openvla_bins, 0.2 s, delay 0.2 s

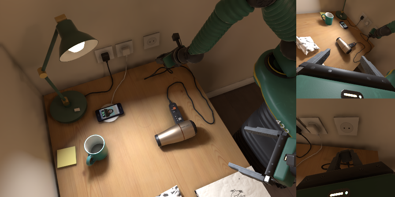R 65 -193 1050, -41 -10 91, 76 -58 28, 35. L 276 146 642, -54 -7 84, 49 -83 25, 110. Base. Camera 908, -1 -52 -86

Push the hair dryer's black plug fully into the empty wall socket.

126 125 124 149 121 144 0 128 128 128 128 128 128 255 128 128 128
